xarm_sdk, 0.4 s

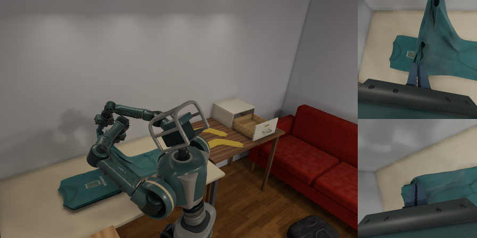R 702 -158 1111, 48 5 -88, -48 -82 -31, 3. L 523 -49 1111, 48 4 -88, -47 -83 -29, 4. Base. Camera -357 874 1944, 38 -80 -46, -89 -45 5
right.set_servo_cartesian([702.2, -158.1, 1111.4, -160.6, -21.5, -37.7])
right.set_gripper_position(25)
left.set_servo_cartesian([523.1, -49.0, 1111.4, -161.5, -22.4, -37.0])
left.set_gripper_position(34)
base.move(0.0, 0.0, 0.0)

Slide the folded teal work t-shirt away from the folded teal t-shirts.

right.set_servo_cartesian([711.9, -141.0, 1123.7, -158.8, -22.3, -38.8])
right.set_gripper_position(0)
left.set_servo_cartesian([532.2, -32.6, 1123.7, -159.9, -23.0, -38.1])
left.set_gripper_position(52)
base.move(-0.1, -0.1, 0.0)
